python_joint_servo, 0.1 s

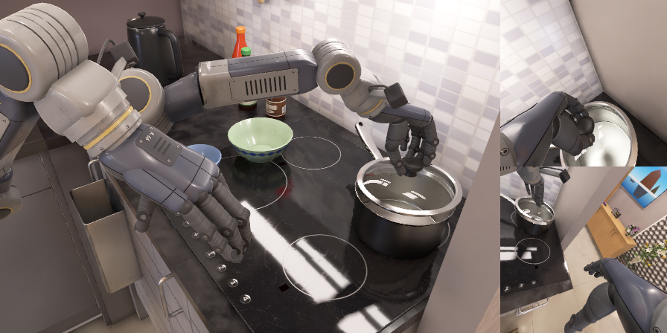R joints -62 73 42 88 -59 -98 -6, 522 16 248, 0 0 -100, 100 0 0, 96, tips 15 -12 123, 21 106 124, 4 106 125, -13 107 122, -28 104 102. L joints 2 84 49 18 -53 -49 24, 815 330 158, 25 -12 -96, -81 -57 -14, 32, tips 16 -22 124, 22 -69 126, 4 -69 126, -12 -62 121, -28 -64 109. Torso joints 625. Camera 663 -298 576, -18 79 -58, 98 20 -2
right.servo_j([-1.080, 1.280, 0.726, 1.540, -1.036, -1.713, -0.101])
right.gripper.move(0.096)
right.move_thumb(0.015, -0.012, 0.123)
right.move_index(0.021, 0.106, 0.124)
right.move_middle(0.004, 0.106, 0.125)
right.move_ring(-0.013, 0.107, 0.122)
right.move_little(-0.028, 0.104, 0.102)
left.servo_j([0.038, 1.471, 0.858, 0.314, -0.923, -0.859, 0.419])
left.gripper.move(0.032)
left.move_thumb(0.016, -0.022, 0.124)
left.move_index(0.022, -0.069, 0.126)
left.move_middle(0.004, -0.069, 0.126)
left.move_ring(-0.012, -0.062, 0.121)
left.move_little(-0.028, -0.064, 0.109)
torso.move(0.625)

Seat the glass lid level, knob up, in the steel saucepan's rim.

right.servo_j([-1.081, 1.280, 0.726, 1.542, -1.036, -1.714, -0.102])
left.servo_j([0.033, 1.463, 0.861, 0.328, -0.917, -0.857, 0.412])
left.gripper.move(0.016)
left.move_thumb(0.018, -0.050, 0.116)
left.move_index(0.021, -0.052, 0.121)
left.move_middle(0.004, -0.058, 0.122)
